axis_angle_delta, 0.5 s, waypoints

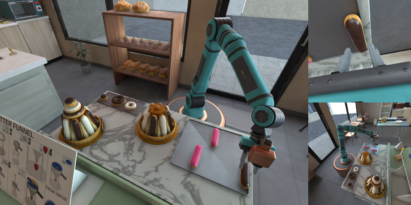R 691 353 836, 50 0 -86, 0 100 0, 42. Camera 1161 155 1444, -70 -35 -62, -44 90 0

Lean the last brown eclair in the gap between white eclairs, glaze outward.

position: -0.1 0.1 -3.2; rotation: -0.10 0.11 0.99 0.5
